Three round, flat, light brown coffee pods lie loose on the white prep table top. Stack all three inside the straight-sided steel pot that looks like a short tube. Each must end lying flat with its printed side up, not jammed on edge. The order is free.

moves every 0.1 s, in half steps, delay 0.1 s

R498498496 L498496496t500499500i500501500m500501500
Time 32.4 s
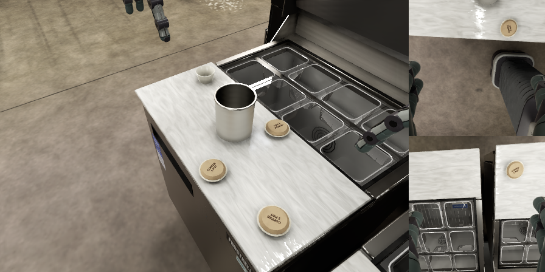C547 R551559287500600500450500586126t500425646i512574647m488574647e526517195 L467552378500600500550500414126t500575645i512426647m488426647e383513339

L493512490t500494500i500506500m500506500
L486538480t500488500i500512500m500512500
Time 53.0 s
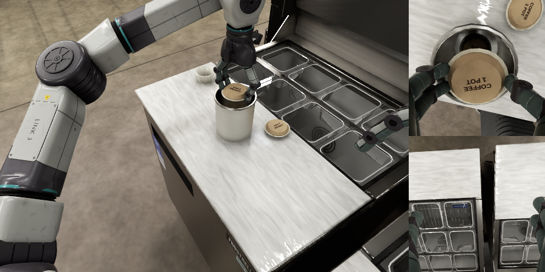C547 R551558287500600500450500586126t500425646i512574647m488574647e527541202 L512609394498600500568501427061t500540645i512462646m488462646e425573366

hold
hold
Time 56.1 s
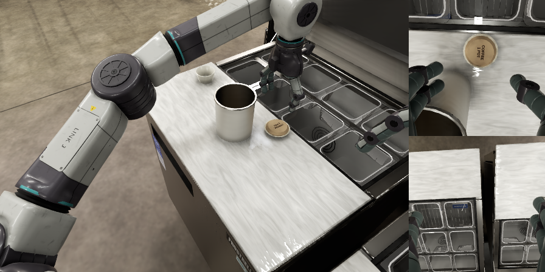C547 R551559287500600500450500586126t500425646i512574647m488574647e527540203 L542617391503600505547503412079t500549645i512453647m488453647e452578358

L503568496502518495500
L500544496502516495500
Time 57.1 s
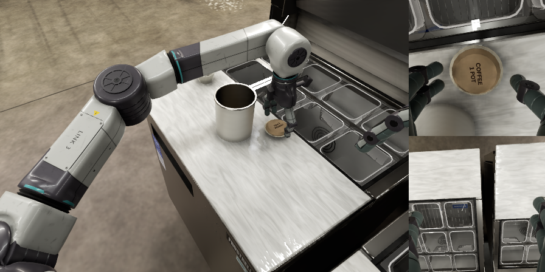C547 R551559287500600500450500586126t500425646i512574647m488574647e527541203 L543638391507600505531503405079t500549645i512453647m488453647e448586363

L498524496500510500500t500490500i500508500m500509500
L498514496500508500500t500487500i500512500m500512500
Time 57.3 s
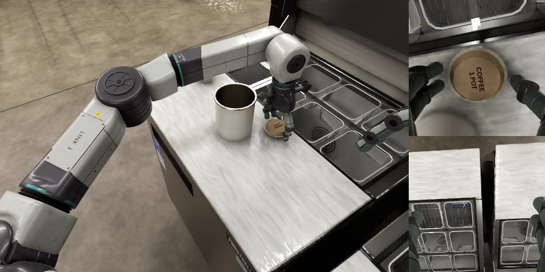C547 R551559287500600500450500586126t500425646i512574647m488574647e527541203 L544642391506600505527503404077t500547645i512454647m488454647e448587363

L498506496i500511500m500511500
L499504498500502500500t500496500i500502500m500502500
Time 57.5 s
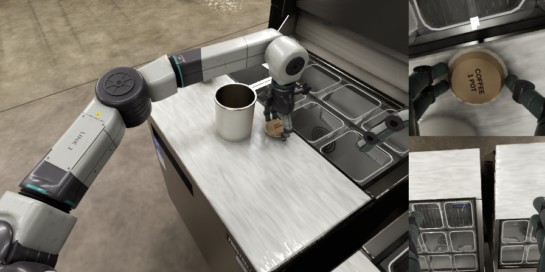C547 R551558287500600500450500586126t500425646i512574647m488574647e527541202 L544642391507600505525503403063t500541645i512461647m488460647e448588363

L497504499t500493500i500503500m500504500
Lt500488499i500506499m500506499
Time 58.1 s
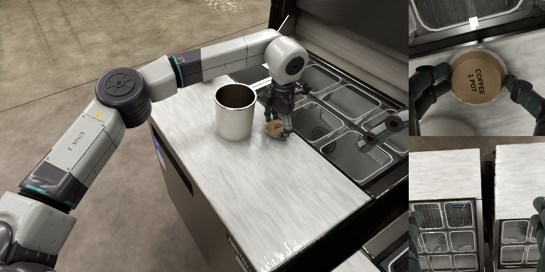C547 R551559287500600500450500586126t500425646i512574647m488574647e527541203 L544643391507600504524502403061t500540645i512462646m488461646e448588363

L497500499
L496480500
L496452500
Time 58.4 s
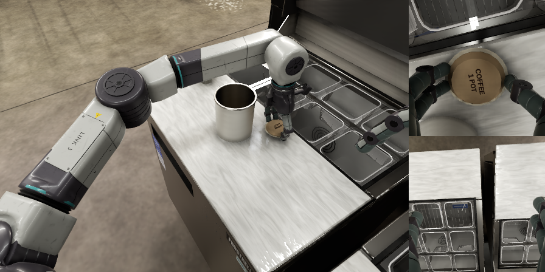C547 R551559287500600500450500586126t500425646i512574647m488574647e527541203 L544643391507600504524502403061t500540645i512462646m488461646e448588363

L496418497
L491398495
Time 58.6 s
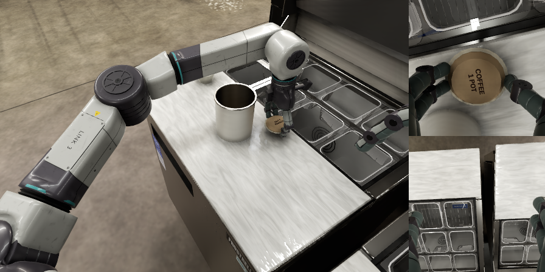C547 R551559288500600500450500586126t500425646i512574647m488574647e527541203 L543637392507600505524503403061t500540645i512462646m488461646e448587363

L485386496
L477386498e509466482
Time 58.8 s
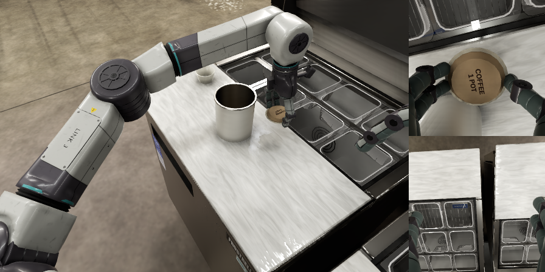C547 R551558287500600500450500587126t500425646i512574647m488574647e527541202 L542626391507600505524503403061t500540645i512462646m488461646e448582362

L464388499e499470489
L448400503
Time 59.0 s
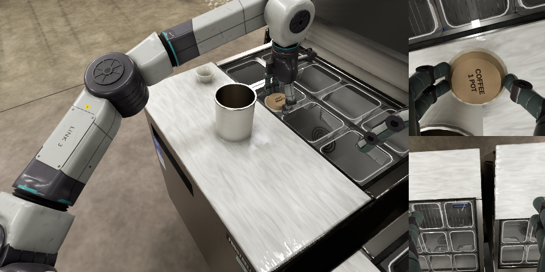C547 R551558287500600500450500587126t500425646i512574647m488574647e527541202 L540615392507600505524503403061t500540645i512462646m488461646e448578360

L426428502
L406456503
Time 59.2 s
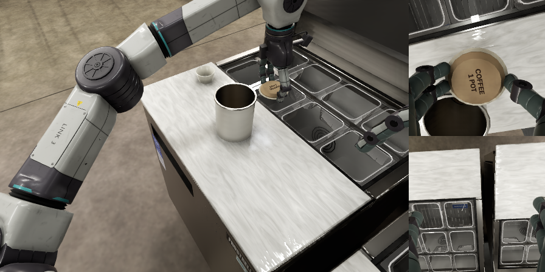C547 R551559287500600500450500586126t500425646i512574647m488574647e527541202 L534605392507600505524503403061t500540645i512462646m488461646e445575360

L401496505
L411524505
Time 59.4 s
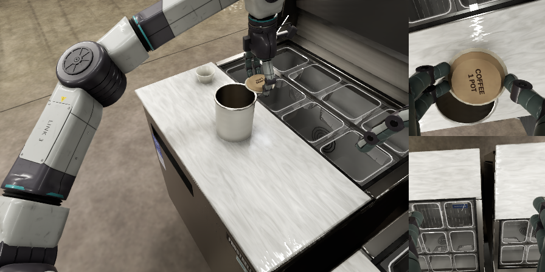C547 R551559287500600500450500586126t500425646i512574647m488574647e527541203 L524602393507600506525504403061t500540645i512462646m488461646e436573363

L435534502
L458528500
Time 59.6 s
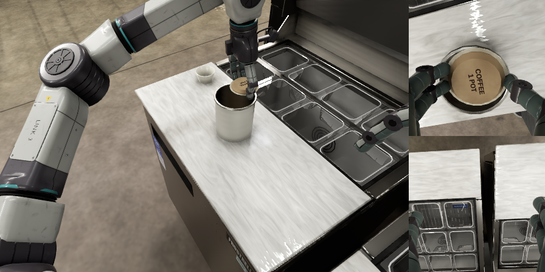C547 R550558287500600500450500586126t500425646i512574647m488574647e527541202 L515606394507600505524503403061t500540645i512462646m488461646e426575366

L479514497501500502500
hold
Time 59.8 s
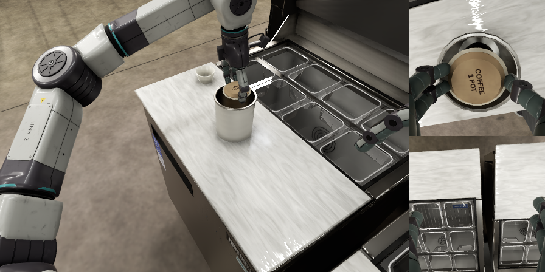C547 R551559287500600500450500586126t500425646i512574647m488574647e527541202 L512609395507600505524503403061t500540645i512462646m488461646e421577367

L498496496
hold
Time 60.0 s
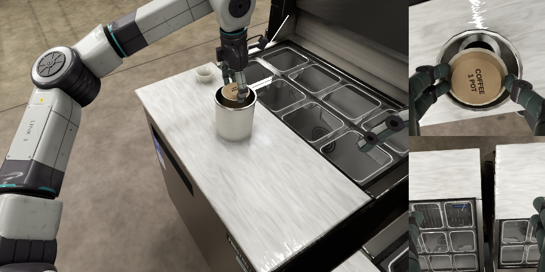C547 R551559287500600500450500587126t500425646i512574647m488574647e527541202 L512609394507600506524504403061t500540645i512462646m488461646e420577368

hold
hold
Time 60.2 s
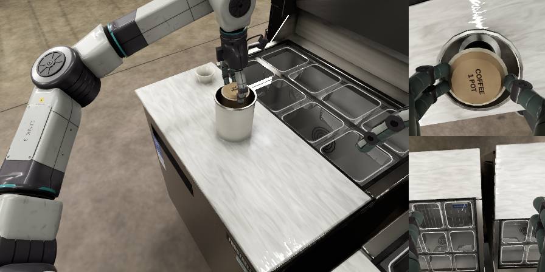C547 R551559287500600500450500586126t500425646i512574647m488574647e527541202 L512609395507600506525504403061t500540645i512462646m488461646e420577368

Lt500494500i500504500m500505500
Lt500501500i500501500m500501500
Li500499500m500499500
Lt500501500i500498500m500498500
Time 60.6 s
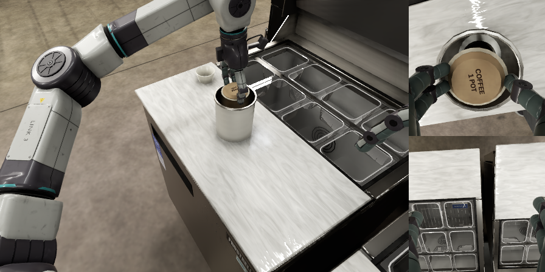C547 R551559287500600500450500586126t500425646i512574647m488574647e527541202 L512609395507600506525504403063t500541645i512461647m488461647e420577368

Lt500501500i500497500m500497500
Lt500502500i500497500m500497500
Lt500505500i500495500m500495500
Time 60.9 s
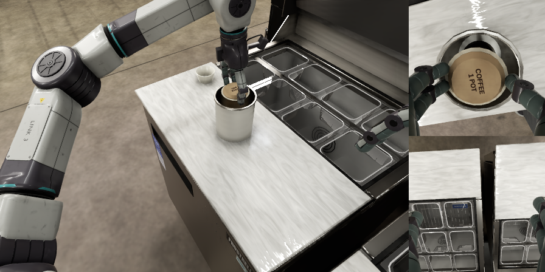C547 R551559287500600500450500586126t500425646i512574647m488574647e527541202 L512609395507600506525504403065t500542645i512460647m488459647e420577368

Lt500504500i500496500m500496500
hold
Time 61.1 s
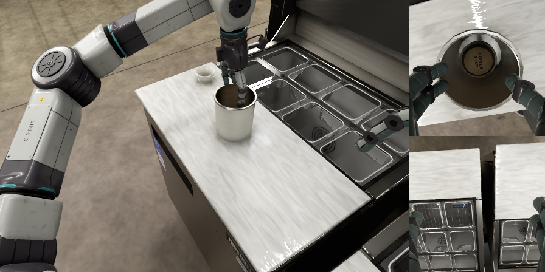C547 R551559287500600500450500586126t500425646i512574647m488574647e527541202 L512609395507600506525504403069t500544645i512458647m488458647e420577368

Lm500499500
hold
hold
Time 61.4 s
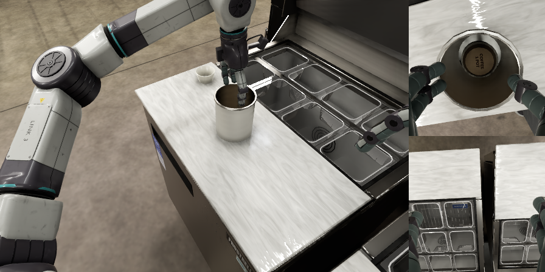C547 R551559287500600500450500586126t500425646i512574647m488574647e527541202 L512609395507600506524504403074t500546645i512455647m488455647e420577368

L489478485
L479460475t500503500i500497500m500497500e493496499
L465442459t500508500i500492500m500492500e481492498
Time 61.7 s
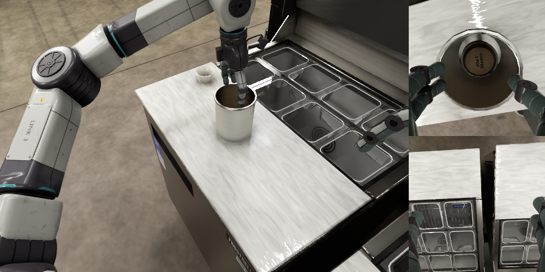C547 R551559287500600500450500586126t500425646i512574647m488574647e527541202 L511608394506600506524504403074t500546645i512455647m488455647e419577367

L458436449t500513500i500486500m500486500e472482493
L453434443t500515500i500484500m500484500e465470488
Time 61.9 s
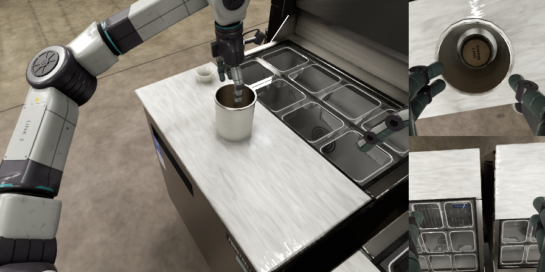C547 R551558287500600500450500587126t500425646i512574647m488574647e527540202 L508603391507600506524504403079t500549645i512453647m488453647e417576367

L453438443t500512500m500489500e463462482
L457446447e465464481
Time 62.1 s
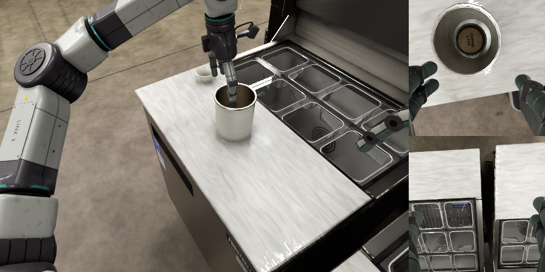C547 R551559287500600500450500587126t500425646i512574647m488574647e527541202 L503597385507600506524504403098t500558646i512443647m488443647e412573366

L464456457e473466482
L479474475e488480488
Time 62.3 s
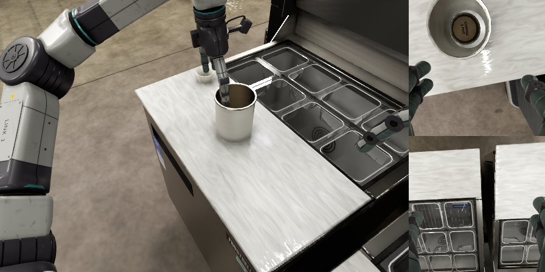C547 R551559287500600500450500586126t500425646i512574647m488574647e527541202 L498591380507600506524504403109t500564646i512438647m488438647e408569365

L490488489e500492496
hold
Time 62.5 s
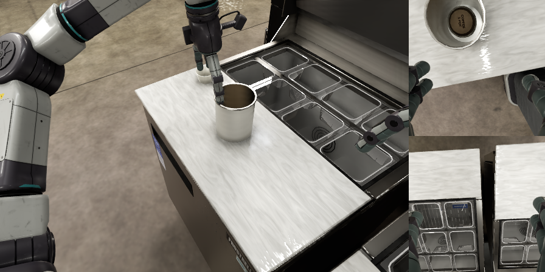C547 R551559287500600500450500586126t500425646i512574647m488574647e527541203 L496588377507600506525504403110t500564646i512437647m488438647e405567363

Lt500499500
hold
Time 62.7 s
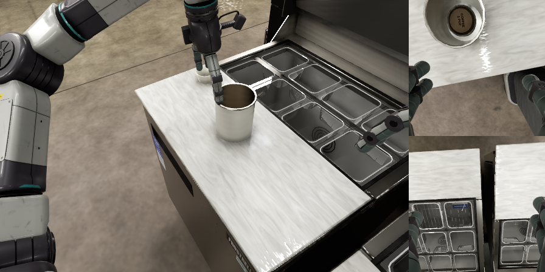C547 R551559287500600500450500586126t500425646i512574647m488574647e527541203 L495588377507600506525504403110t500565646i512437647m488438647e405567363

hold
hold
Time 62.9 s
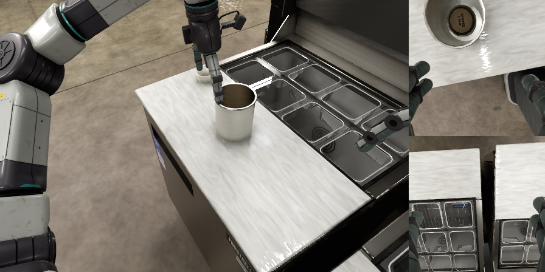C547 R551559287500600500450500586126t500425646i512574647m488574647e527541203 L495588377507600506525504403109t500564646i512437647m488438647e405567363

hold
hold
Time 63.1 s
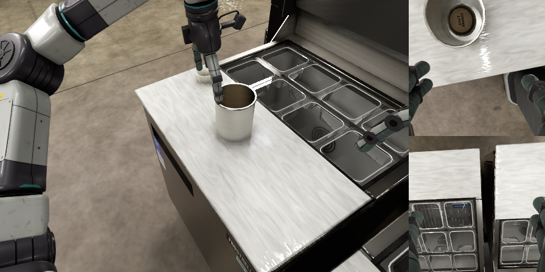C547 R551558287500600500450500586126t500425646i512574647m488574647e527541203 L495588377507600506525504403109t500564646i512437647m488438647e405567363

hold
hold
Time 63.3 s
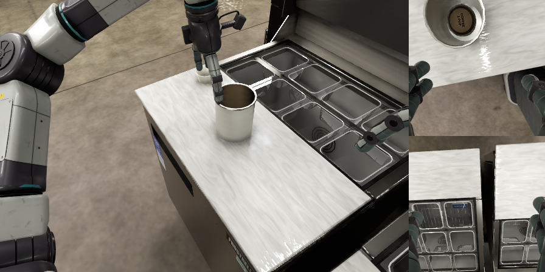C547 R551559287500600500450500586126t500425646i512574647m488574647e527541203 L495588377507600506525504403109t500564646i512437647m488438647e405567363

hold
hold
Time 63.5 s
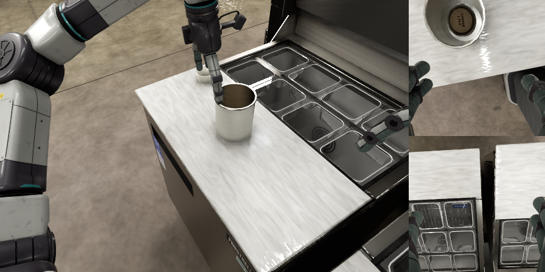C547 R551559287500600500450500586126t500425646i512574647m488574647e527541203 L495588377507600506525504403109t500564646i512437647m488438647e405567363

hold
hold
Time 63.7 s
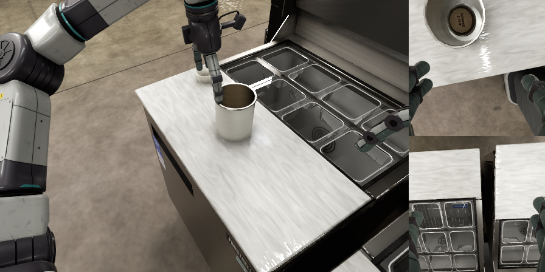C547 R551559287500600500450500586126t500425646i512574647m488574647e527541203 L495588377507600506524504403109t500564646i512437647m488438647e405567363

done
